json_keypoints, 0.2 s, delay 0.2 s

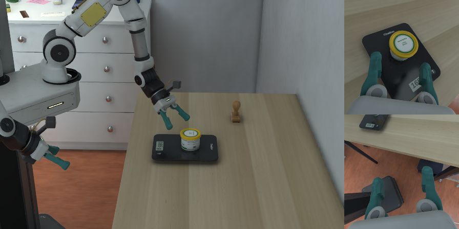R 417 -69 176, 18 73 -66, 97 -25 0, 72. L 373 423 92, 78 5 -63, 6 -100 0, 72. Camera 1549 -725 962, -64 61 -46, 69 73 0
{"right": {"points": [394.7, -156.0, 255.7, 372.1, -57.7, 176.1, 461.3, -80.3, 176.0]}, "left": {"points": [279.1, 416.5, 166.9, 375.5, 376.8, 91.6, 369.6, 468.6, 92.0]}}

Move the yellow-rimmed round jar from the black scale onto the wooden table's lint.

{"right": {"points": [394.9, -156.1, 255.5, 372.3, -57.7, 176.0, 461.5, -80.3, 175.9]}, "left": {"points": [305.9, 416.0, 131.8, 402.3, 376.2, 56.5, 396.5, 468.1, 56.9]}}
